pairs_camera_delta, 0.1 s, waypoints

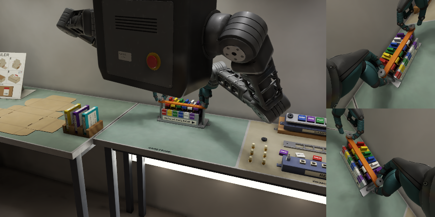R 203 -23 1439, 0 92 38, -14 -38 91, 30, tips 14 24 124, 24 68 125, 6 68 125, -11 42 56. L -15 -56 1518, 0 92 39, -78 24 -58, 30, tips 16 -25 124, 25 -70 126, 6 -69 125, -10 -43 56. Base. Camera 650, 0 -93 -38

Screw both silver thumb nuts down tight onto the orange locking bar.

R: position x=+1 y=+0 z=-3 grip=+21 thumb thumb_x=+1 thumb_y=-10 thumb_z=+0 index index_x=+0 index_y=+14 index_z=+0 middle middle_x=+0 middle_y=+14 middle_z=+0 ring ring_x=+0 ring_y=-1 ring_z=+5 | L: position x=-2 y=+2 z=-2 rotation rx=+0.0 ry=+0.0 rz=+0.0 grip=+20 thumb thumb_x=-1 thumb_y=+11 thumb_z=+1 index index_x=+0 index_y=-13 index_z=-1 middle middle_x=+0 middle_y=-13 middle_z=+0 ring ring_x=+0 ring_y=+1 ring_z=+4 | base forward=+0 left=+1 turn_left=+0.0
